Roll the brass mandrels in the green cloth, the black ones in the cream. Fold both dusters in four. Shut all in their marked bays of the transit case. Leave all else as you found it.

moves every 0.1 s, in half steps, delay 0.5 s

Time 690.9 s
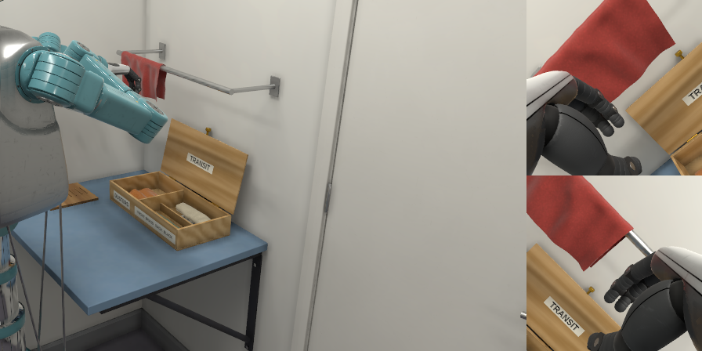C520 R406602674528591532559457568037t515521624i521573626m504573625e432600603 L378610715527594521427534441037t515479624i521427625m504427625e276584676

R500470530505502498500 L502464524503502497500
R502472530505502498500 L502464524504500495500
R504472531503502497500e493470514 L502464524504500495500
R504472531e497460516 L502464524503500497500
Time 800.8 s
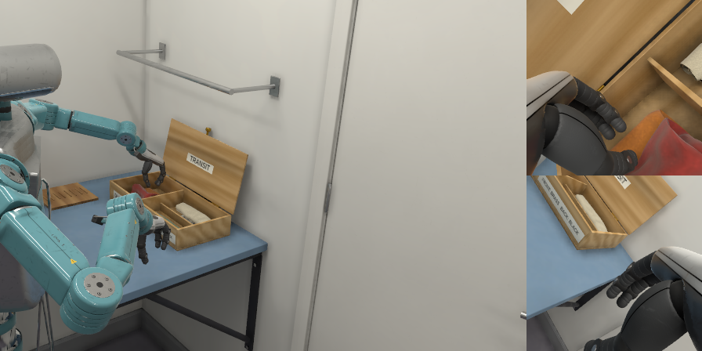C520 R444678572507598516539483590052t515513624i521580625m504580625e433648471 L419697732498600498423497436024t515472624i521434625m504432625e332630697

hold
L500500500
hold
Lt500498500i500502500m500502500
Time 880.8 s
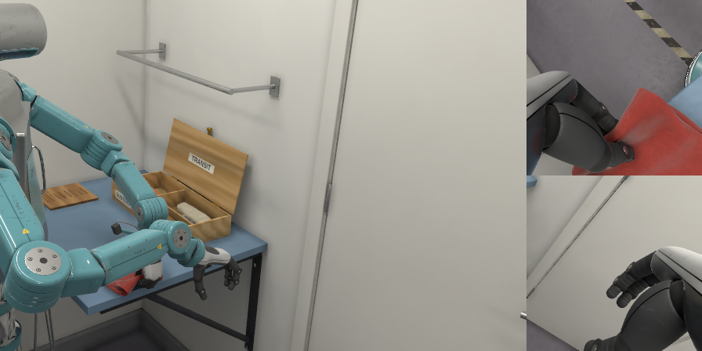C520 R487675531513599511579483559052t515513624i521580625m504580625e415628456 L433709586462582543446442561000t515465625i519449625m507450627e397633634

L486466516487500489500
L485466518485500488500
L482468521485500488500
L481468523485500488500
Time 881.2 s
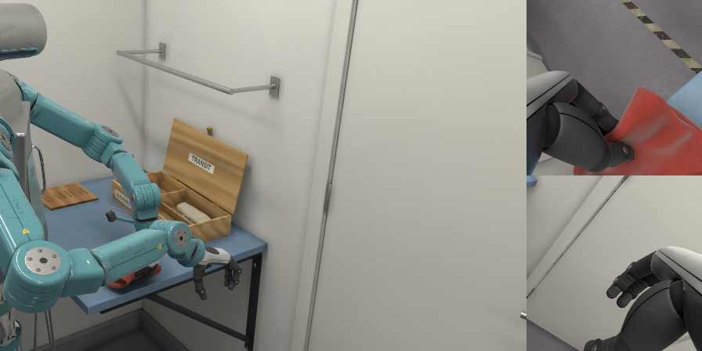C520 R487675531513599511579483559052t515513624i521580625m504580625e415628456 L432702588468588537442452565000t514465625i519449625m505450627e395632645

L481466525487498489500
L480466527489494490500
L481464531491490490500
L480464538492488493500
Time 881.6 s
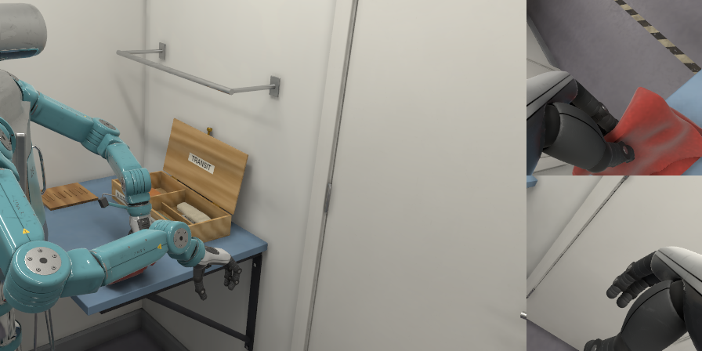C520 R487675531513599511579483559052t515513624i521580625m504580625e415628456 L429695591477593527438464570000t514465625i519449625m505450627e389631657

L481466542494488494500
L482468545494488494500
L483470547494486494500
L483474547493486495500
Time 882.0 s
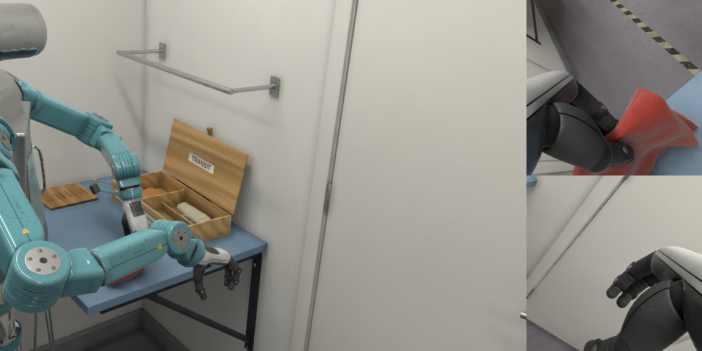C520 R487675531513599511579483559052t515513624i521580625m504580625e415628456 L425687596485597517434477572000t514465625i519449625m505450627e381629668

L484480545495484496500
L484484545498484499500e460478530
L486484546500482500500e465476526
L489484545500482500500
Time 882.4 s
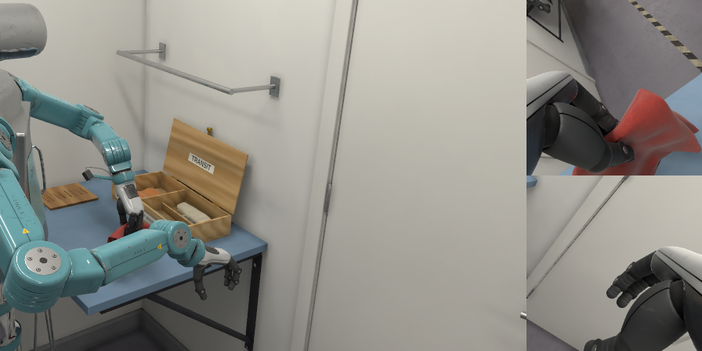C520 R487675531513599511579483559052t515513624i521580625m504580625e415628456 L421680604490599510426486566000t514465625i519449625m505450627e372626678

L489486545500482500500
L488488547500484500500
L490490547502484501500
L490490545501484503500
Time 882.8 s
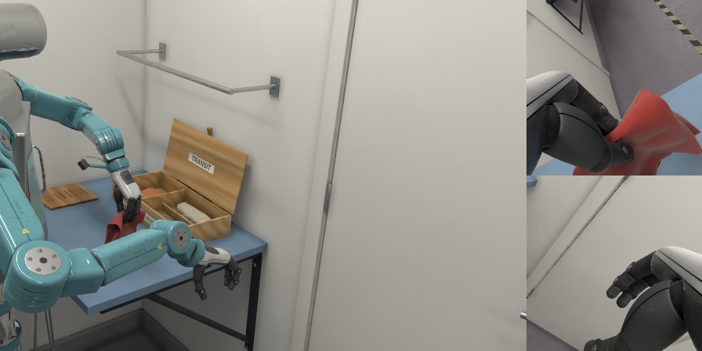C520 R487675531513599511579483559052t515513624i521580625m504580625e415628456 L418675614492600506419490558000t514465625i519449625m505450627e361622686

L491490543499484502500
L494492542500486500500
R500500500 L494494542500486500500
L494496540500486500500
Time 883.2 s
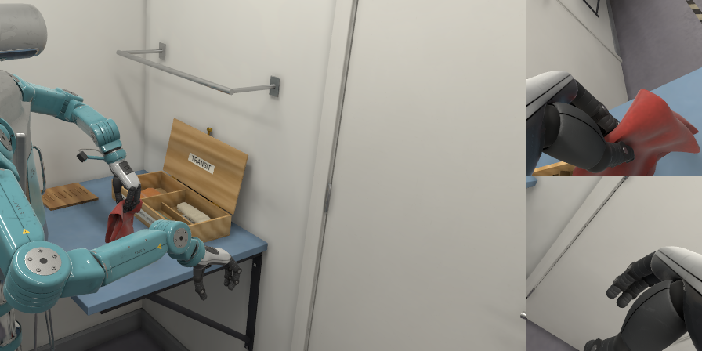C520 R487675531513599511579483559052t515513624i521580625m504580625e415628456 L415672624492600505412491546000t514465625i519449625m505450627e353618691

L496496537500488500500
L494498534500488500500
L495500532500490500500
L497500527500492500500
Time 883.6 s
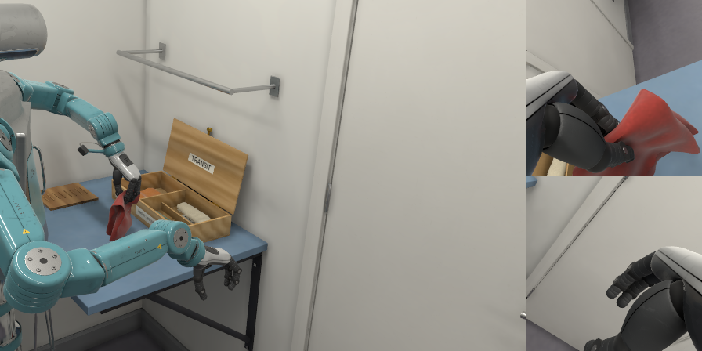C520 R487675531513599511579483559052t515513624i521580625m504580625e415628456 L413670634490599504407490536000t514465625i519449625m505450627e345614694

hold
hold
hold
hold
